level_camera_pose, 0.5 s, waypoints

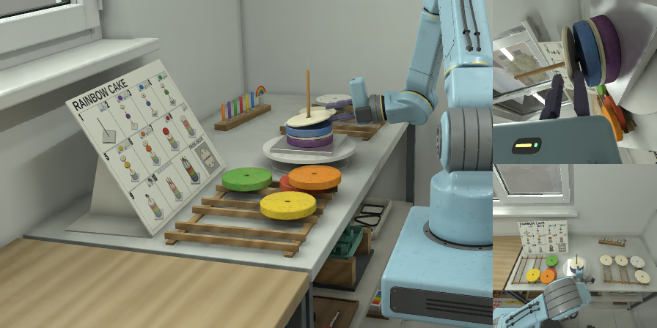R 179 452 1690, -96 16 24, 16 99 -4, 18. Base. Camera 570, -2 31 95, 100 5 0
R545613672404516524516599496018 B500500500

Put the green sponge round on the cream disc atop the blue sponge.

R554610669410538522536593489034
